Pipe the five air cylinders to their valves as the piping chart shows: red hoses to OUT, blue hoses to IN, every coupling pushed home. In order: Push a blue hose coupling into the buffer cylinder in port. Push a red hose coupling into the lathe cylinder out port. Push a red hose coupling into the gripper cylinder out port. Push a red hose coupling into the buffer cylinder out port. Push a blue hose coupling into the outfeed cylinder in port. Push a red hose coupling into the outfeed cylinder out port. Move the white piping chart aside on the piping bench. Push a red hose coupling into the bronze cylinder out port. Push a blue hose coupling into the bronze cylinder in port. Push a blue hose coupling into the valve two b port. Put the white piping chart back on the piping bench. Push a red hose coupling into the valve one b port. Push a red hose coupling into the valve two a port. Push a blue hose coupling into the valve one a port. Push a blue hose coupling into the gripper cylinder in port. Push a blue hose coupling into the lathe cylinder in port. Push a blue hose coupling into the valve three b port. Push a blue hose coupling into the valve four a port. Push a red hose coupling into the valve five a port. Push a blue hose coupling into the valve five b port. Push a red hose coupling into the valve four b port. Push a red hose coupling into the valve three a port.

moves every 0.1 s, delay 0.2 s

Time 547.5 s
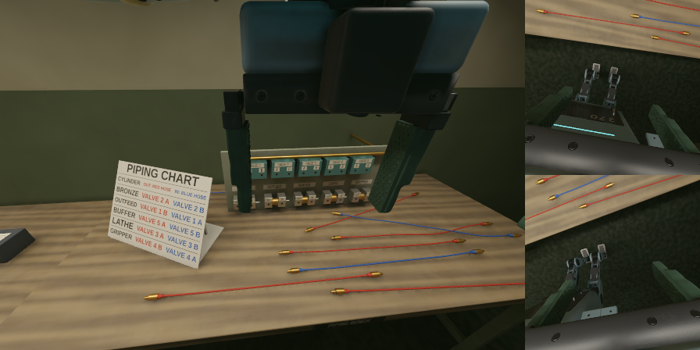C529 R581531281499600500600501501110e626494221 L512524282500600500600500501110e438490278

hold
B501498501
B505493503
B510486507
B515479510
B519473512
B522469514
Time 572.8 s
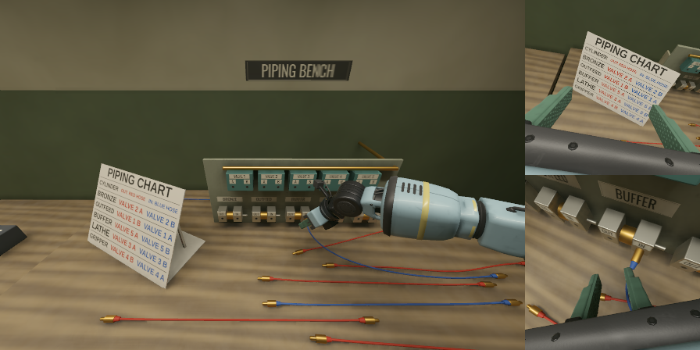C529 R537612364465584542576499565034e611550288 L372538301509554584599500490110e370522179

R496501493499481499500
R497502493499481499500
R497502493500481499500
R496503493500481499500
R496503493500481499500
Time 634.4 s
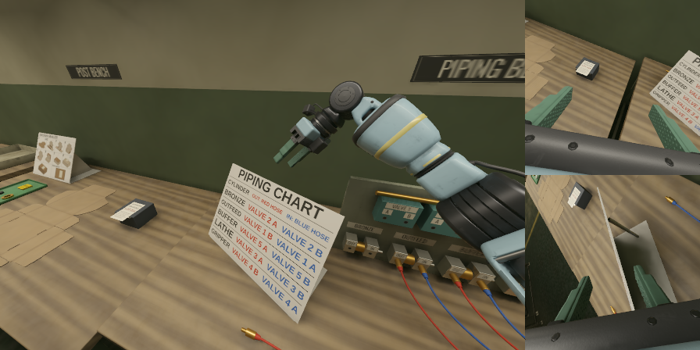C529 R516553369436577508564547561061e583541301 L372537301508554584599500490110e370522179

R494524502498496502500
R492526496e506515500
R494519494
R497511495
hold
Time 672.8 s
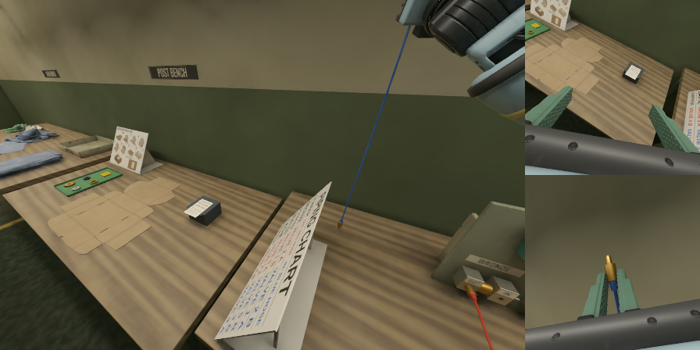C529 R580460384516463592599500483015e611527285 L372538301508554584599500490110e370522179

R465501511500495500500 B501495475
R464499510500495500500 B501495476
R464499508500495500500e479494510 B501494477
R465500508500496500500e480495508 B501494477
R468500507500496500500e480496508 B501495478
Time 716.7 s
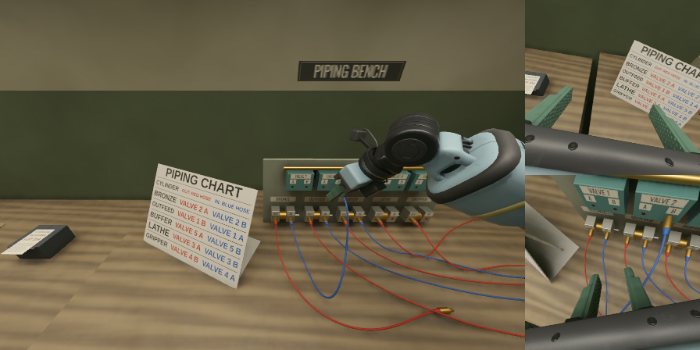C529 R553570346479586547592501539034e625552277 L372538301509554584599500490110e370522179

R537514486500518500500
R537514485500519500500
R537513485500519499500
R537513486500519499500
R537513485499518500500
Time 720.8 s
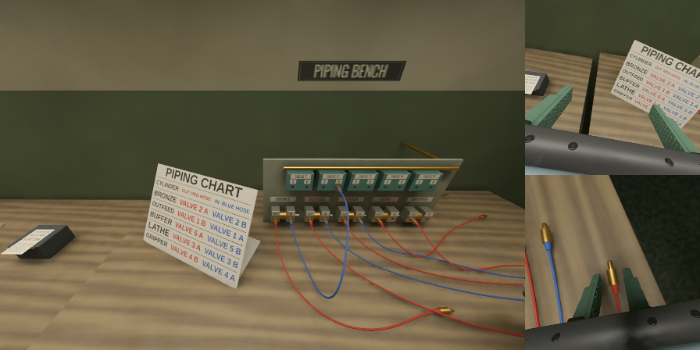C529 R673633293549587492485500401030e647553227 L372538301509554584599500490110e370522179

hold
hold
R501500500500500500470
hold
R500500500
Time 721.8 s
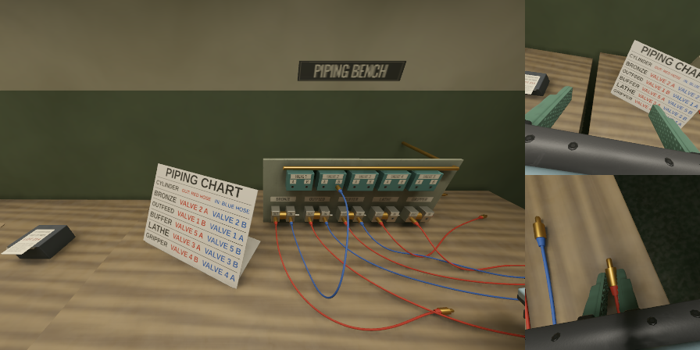C529 R673636293549587493486500401014e647554228 L372538301509554584599500490110e370522179

R488466505500496500500
R477463511500491500500
R465468517500487500500
R457478520500484500500
R453483522500482500500
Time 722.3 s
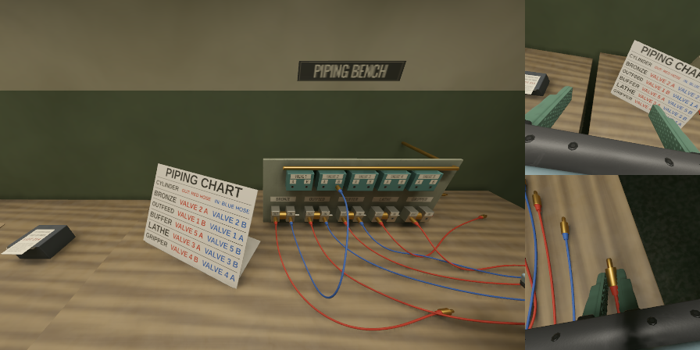C529 R664619297550587499498500400014e647550225 L372538301509554584599500490110e370522180

R452484523500482500500
R452485523500482500500
R451485523500482500500e498506521
R451485523500482500500
R450483523500482500500
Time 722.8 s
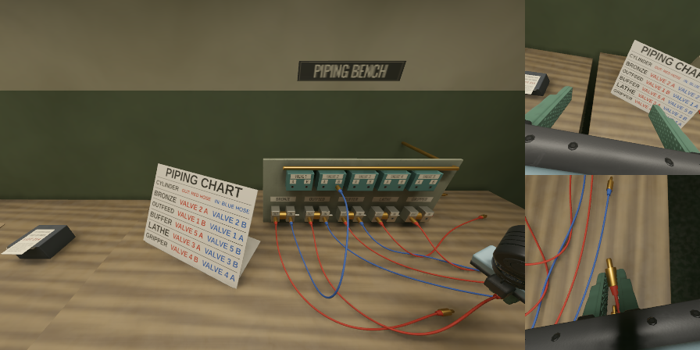C529 R637611309548586516531500405014e646553232 L372538301508554584599500490110e370522179

R450485522499482500500
R451485523499482501500
R451485523500482501500
R451485522500482500500
R451484522500482500500e485502534
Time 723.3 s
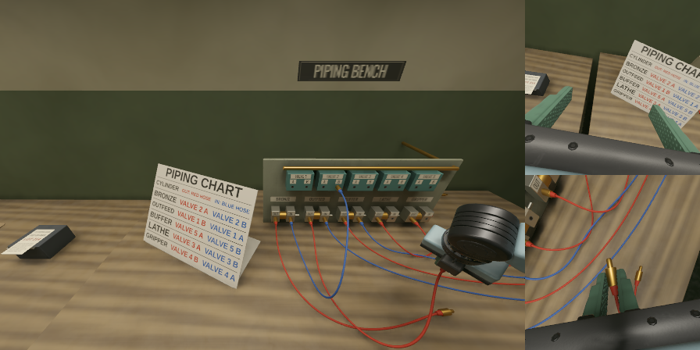C529 R610602322539587531562500421014e642557249 L372538301508554584599500490110e370522179

R450485522500482501500e483499534
R450484522500482501500e481499534
R450485521500482500500e479500534
R451484521500482500500
R451484521500482500500
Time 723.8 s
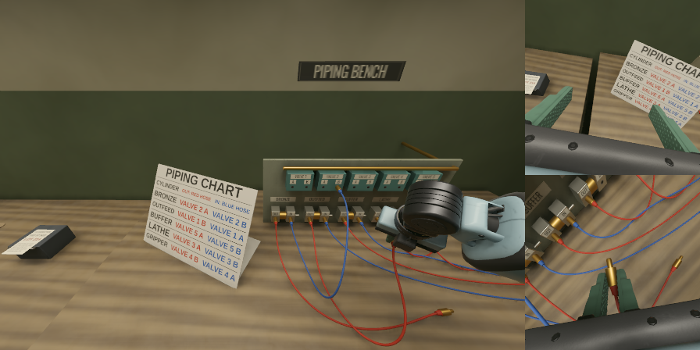C529 R583593334527587542585500447014e631558268 L372538301509554583599500490110e370522180

R450484521500482501500
R449484522501482501500
R450484521501482500500e471492527
R451485522500482500500e470490525
R455489528500484501500e469493523
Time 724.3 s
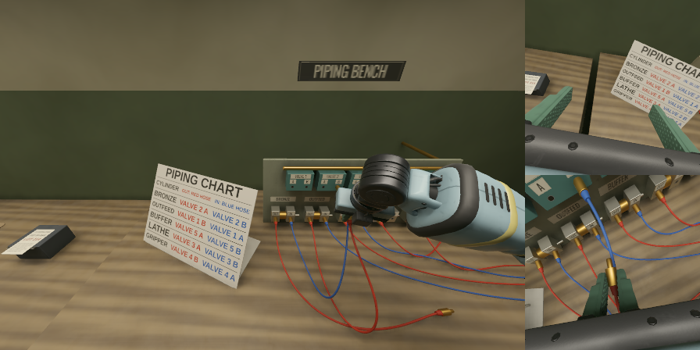C529 R555584345511587549598499478014e616556284 L372538301508554584599500490110e370522179

R461496534500486501500
R476505539501491500500
R490511541501496500500
R498513535
R501510525
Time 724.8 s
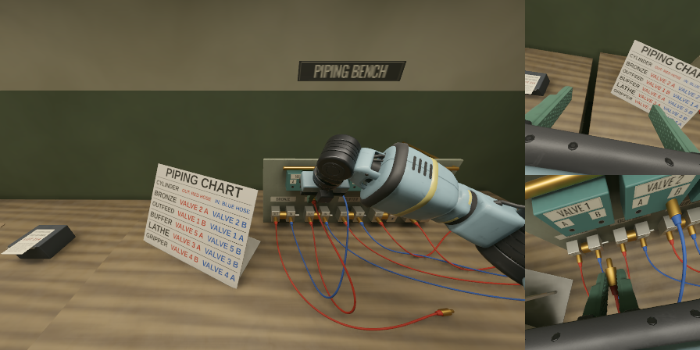C529 R538583364501587549600499500014e600555295 L372538301508554583599500490110e370522179

R502506513
hold
hold
hold
hold
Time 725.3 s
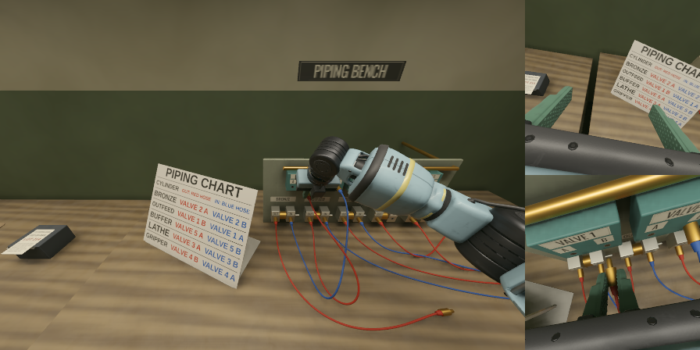C529 R538586371501587550600499500014e597556296 L372538301509554584599500490110e370522180

R500500501
R501498503
R501497505
R501497505
R501498505
R501498505
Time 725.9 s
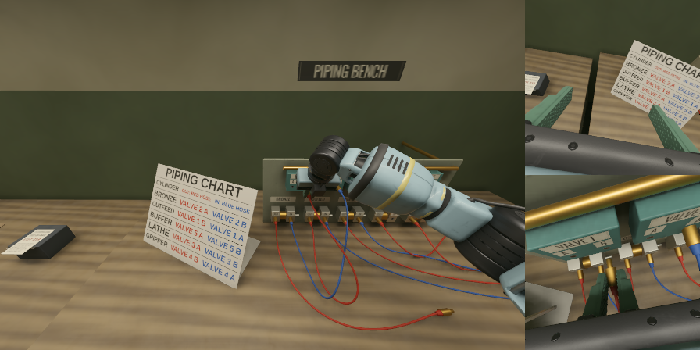C529 R539585372501587550600499500014e596556296 L372538301509554584599500490110e370522180

R501499505
R501500506
R500500506
R500500505
R500500505
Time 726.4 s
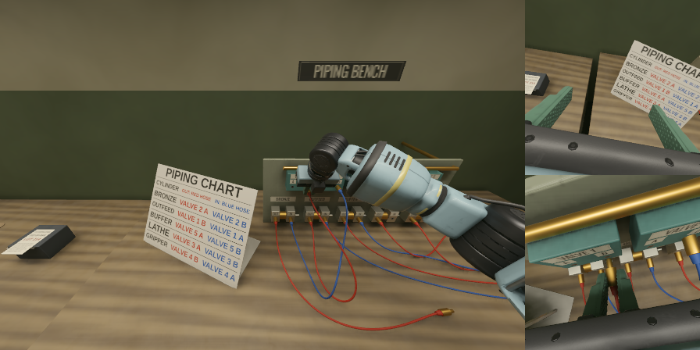C529 R539585375501587550600499499014e595555297 L372538301509554584599500490110e370522179

R500500506
R500500507
R500500508
R500500508
R500500509
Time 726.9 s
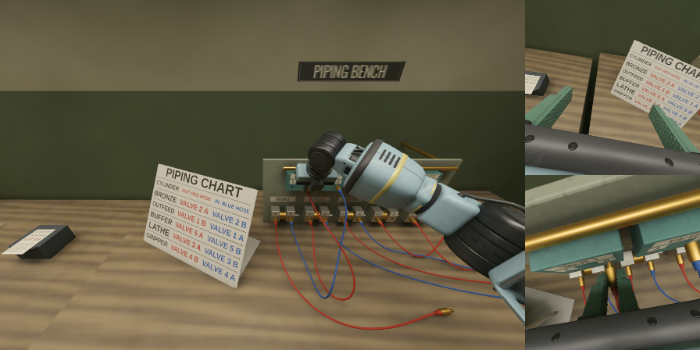C529 R539585377501587549600499500014e593555298 L372538301509554584599500490110e370522180

R501501511
R501501513
R501501513
hold
R500501507
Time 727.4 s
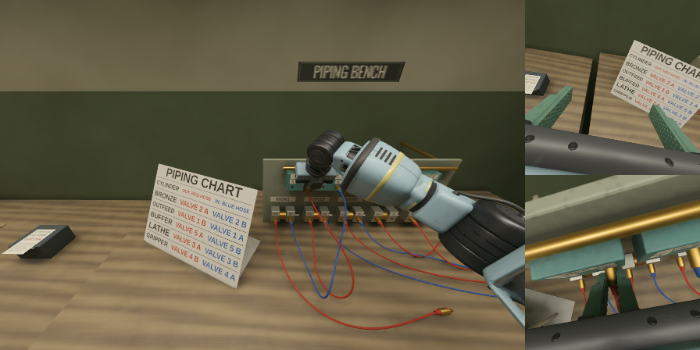C529 R539585380501588548600499500014e591555299 L372538301509554584599500490110e370522180

Re502497499
hold
hold
R500501503
R500501499502500501520
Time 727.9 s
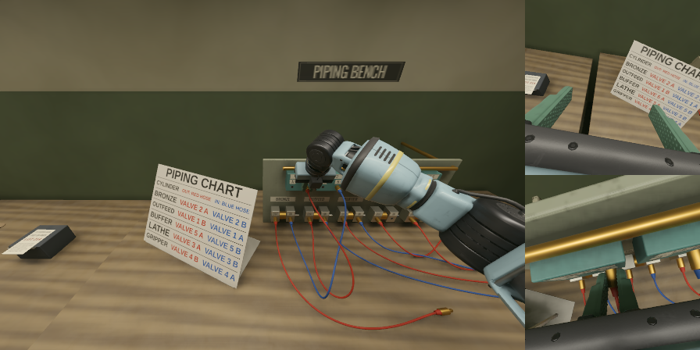C529 R539585380501587549600499500014e591554299 L372538301509554584599500490110e370522180

hold
R500500499
hold
hold
hold
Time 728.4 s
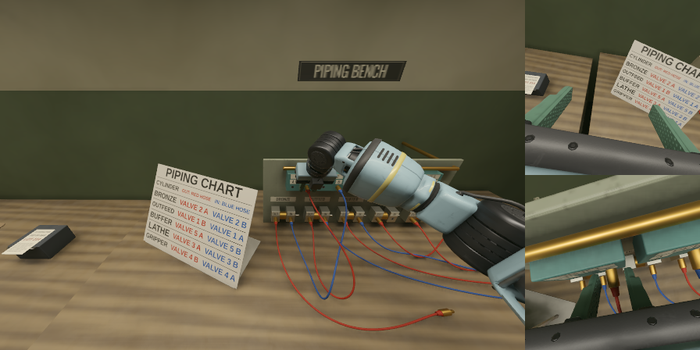C529 R539585379500587550600500500034e593554298 L372538301509554584599500490110e370522180

R500499499
R500490494
R501481487500501500500
R508478475500505500500
R517482464500510500500
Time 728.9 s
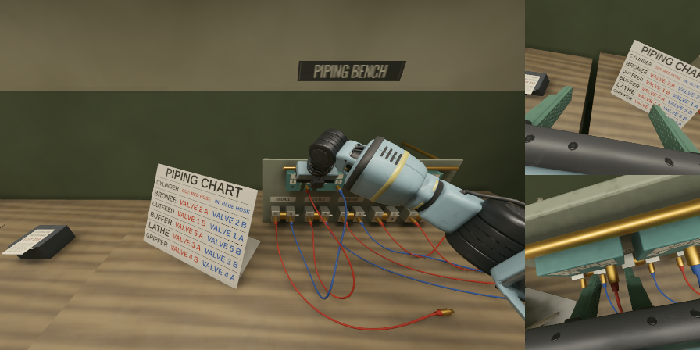C529 R539581376500586550600500499034e594553297 L372538301509554584599500490110e370522179

R525495460500514500500
R530509459499517500500e530504484
R531516459499519500500
R531517460499519500500
R532517460499519500500
